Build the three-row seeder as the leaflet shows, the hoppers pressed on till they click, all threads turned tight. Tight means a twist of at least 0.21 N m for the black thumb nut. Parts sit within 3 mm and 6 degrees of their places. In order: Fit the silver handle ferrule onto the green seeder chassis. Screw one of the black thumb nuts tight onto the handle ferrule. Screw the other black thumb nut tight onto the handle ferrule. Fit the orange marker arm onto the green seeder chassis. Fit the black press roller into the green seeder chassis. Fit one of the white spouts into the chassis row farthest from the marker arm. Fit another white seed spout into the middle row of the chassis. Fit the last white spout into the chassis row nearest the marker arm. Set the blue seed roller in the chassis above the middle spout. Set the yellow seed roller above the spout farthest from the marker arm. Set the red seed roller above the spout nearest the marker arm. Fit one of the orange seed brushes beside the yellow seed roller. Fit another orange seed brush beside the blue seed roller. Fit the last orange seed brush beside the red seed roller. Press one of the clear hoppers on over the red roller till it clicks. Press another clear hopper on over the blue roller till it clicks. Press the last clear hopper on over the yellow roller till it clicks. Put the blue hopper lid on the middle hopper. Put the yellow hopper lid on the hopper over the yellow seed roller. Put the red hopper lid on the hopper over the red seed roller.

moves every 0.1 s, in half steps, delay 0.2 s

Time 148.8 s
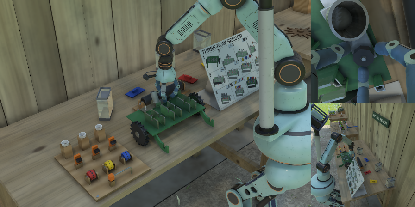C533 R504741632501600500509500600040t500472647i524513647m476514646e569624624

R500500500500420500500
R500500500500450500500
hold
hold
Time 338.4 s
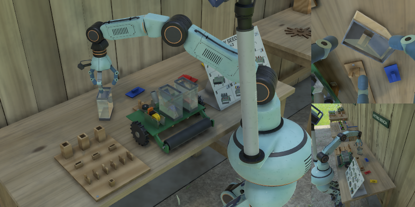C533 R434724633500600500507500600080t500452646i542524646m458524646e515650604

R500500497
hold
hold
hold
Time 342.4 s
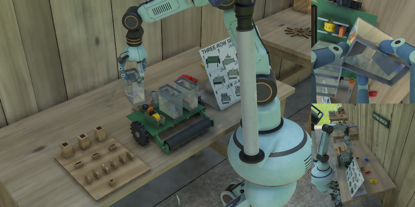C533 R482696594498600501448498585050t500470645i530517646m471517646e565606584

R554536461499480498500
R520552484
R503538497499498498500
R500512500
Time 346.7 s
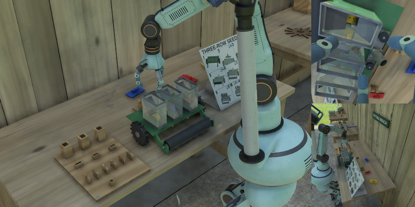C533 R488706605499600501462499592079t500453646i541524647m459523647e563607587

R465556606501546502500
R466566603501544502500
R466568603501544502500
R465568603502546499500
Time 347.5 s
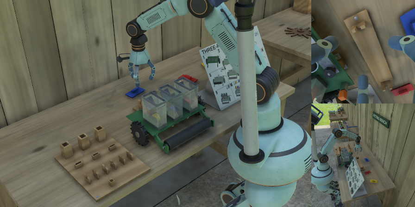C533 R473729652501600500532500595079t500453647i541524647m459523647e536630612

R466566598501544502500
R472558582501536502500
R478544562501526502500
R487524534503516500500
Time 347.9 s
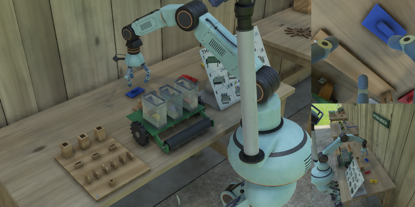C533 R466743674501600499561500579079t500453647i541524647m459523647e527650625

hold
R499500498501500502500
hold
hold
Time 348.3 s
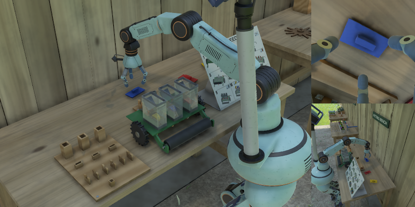C533 R464748680500600500569500573079t500453647i541524647m459523647e526656628

R496528495500496500500t500506500i495497500m505497500
R494554492500492500500t500512500i490494500m511494500
R495560494t500512500i490494500
R499548498t500512500i489494500m511494500
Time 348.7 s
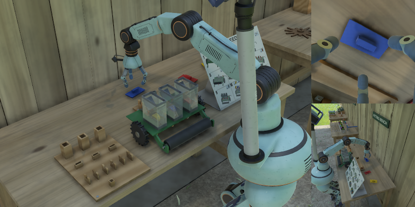C533 R463752680500600500567500574073t500456647i539523647m461522647e524658628

R502530499t500512500i489493500m511494500
Rt500501499i497498499m502499499
Rt500505498i493496497m507496497
Rt500501500i498499499m502499499
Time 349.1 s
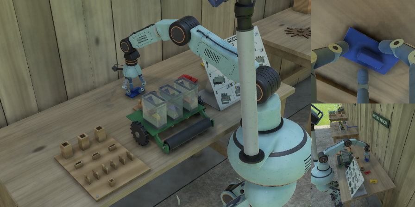C533 R463760679500600500566500575043t500472647i526515647m474515647e523662629

Rt500507499i493496498m507496498
Rt500509498i490494497m510494497
Rt500510497i488493496m512493496
Rt500498501i502501502m498501502
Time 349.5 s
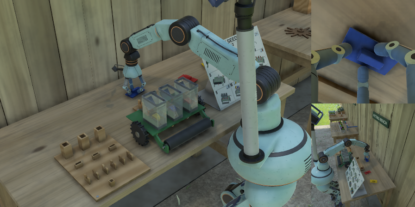C533 R463760679500600500566500575033t500476645i521512645m479512645e523662629

Rt500498503i503502504m497502504
Rt500506503i506504504m494504504
Ri503502501
Rt500502499i497498499m503498499
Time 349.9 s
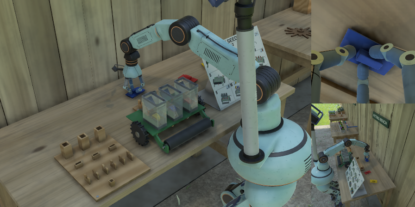C533 R463760679500600500566500575027t500478646i519511646m482511646e523662629

Rt500503497i489493496m511494496
Rt500506496i484491494m516491494
Rt500503501i498499501m502499501
Rt500498501i501502501m498501501
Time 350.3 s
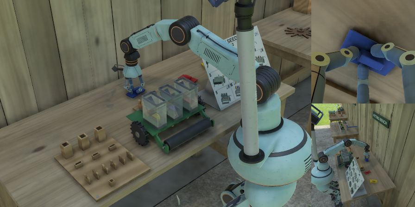C533 R463760679500600500566500575015t500486645i514508645m486508645e523662629

Rt500502499i496499498m504499498
Rt500506496i490495494m510495494
Ri491495495m509495495
hold
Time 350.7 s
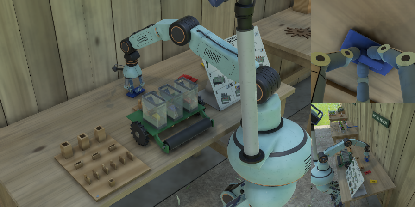C533 R463760679500600500566500575013t500487645i513507645m487507645e523662629

hold
R500474497500498500500i491496496m509496496
R505446491500494500500
R522426464500482500500i491496495m509496495
R539418434502466499500
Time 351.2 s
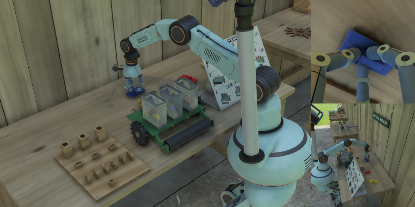C533 R463757679500600500565500576012t500488644i513507645m487507645e524657628

R549414418502458499500t500505497i490495495m510495495
R554416412499454498500
R557418409499452498500
R555420409499452498500i490496495
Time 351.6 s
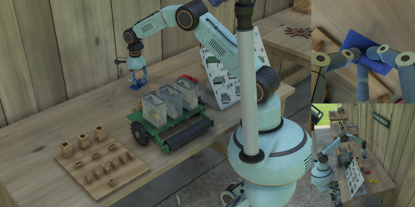C533 R472739664500600501544499590011t500488644i513506644m487507645e535633616

R555418409500452497500m510496495
R555418409500454497500
R555420409497454497500
R555422409497452497500
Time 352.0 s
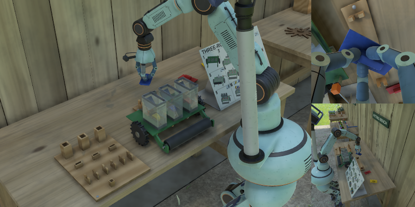C533 R485719642499600502504498600011t500488644i513506645m487506645e550615600

R558434406499450498500
R560450399499448498500
R565470390499444496500
R566492392499442496500
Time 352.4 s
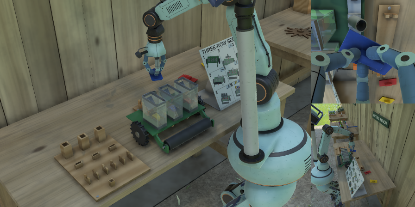C533 R496706624499600502472498596011t500488644i513506645m487506645e569605587

R553512416499456498500
R536522442499470498500
R517518470497484497500
hold
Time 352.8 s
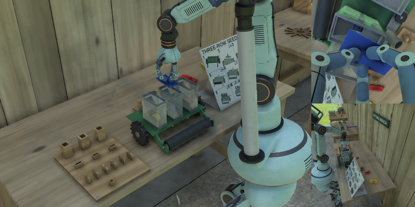C533 R509705604500600502440498580011t500488644i513506645m487506645e583602581

hold
hold
R500504497501500504500
R501508494504502507500
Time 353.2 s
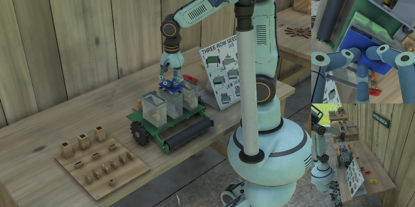C533 R510707601501600501436500577011t500488644i513506645m487506645e583602581

R502506496
R502508499501500502500
R498514501
R498518501
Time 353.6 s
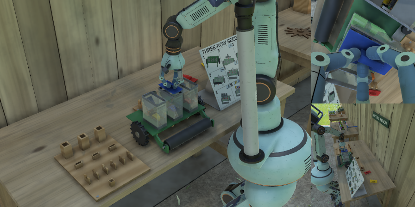C533 R511708601498600503437496577011t500488644i513506645m487506645e584602581

R500514500
hold
hold
hold
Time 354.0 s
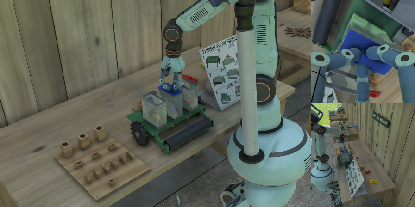C533 R510711601498600503437496577011t500488644i513506645m487506645e583602581

Rt500502499i495498497m505498497
Rt500501500i499500500m501500500
Rt500498500i502501500m498501500
Rt500496500i503502500m497502500
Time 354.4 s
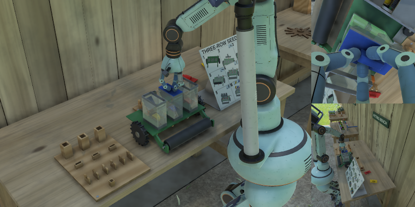C533 R510711601498600503437496577013t500487644i513507645m487507645e583602581

Rt500488500i509505500m491505500
Rt500488501i509506501m491506501
Rt500491502
Ri504503501
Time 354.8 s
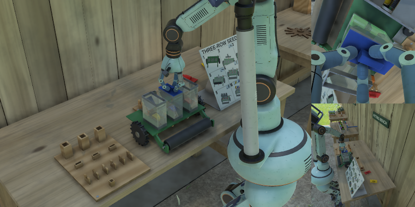C533 R510711601498600503437496577030t500477645i520511645m480511645e583602581

R500488500t500498501m498501501
R500468500i501501501m499501501
R504456507
R508454519500502500500
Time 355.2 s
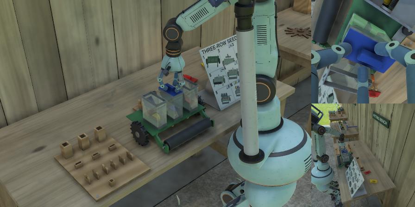C533 R510708601497600503437496577039t500473646i524514646m476514646e585602580

R519462549500504500500
R533472591500506500500
R545478618499508498500
R549480626500510497500
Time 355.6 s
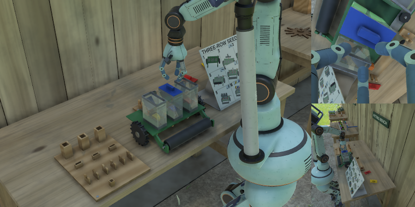C533 R515700612497600503439496579040t500472646i524514647m476514647e589602578

R551480629502510499500
R551480629502510499500
R551482629500510497500
R550482627500508497500
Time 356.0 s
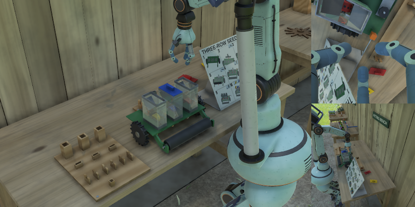C533 R526695639497600501445497583040t500472646i524514647m476514647e583602579

R550486627502508499500
R551492629503510497500
R551496629503510497500
R551502629500510497500
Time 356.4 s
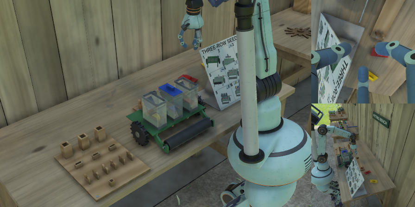C533 R538691670498600501451498587040t500472646i524514647m476514647e575605592

R549516626500510497500
R549536623502508499500
R545556615502508499500
R542570608502508499500
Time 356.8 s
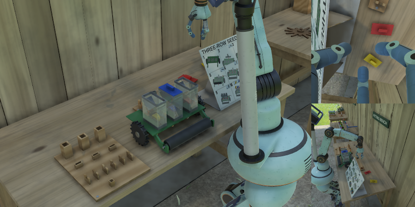C533 R548694694499600500456500590040t500472646i524514647m476514647e571613613

R540586599502508499500
R535598587502506499500
R530606581502506499500
R529612580502506499500
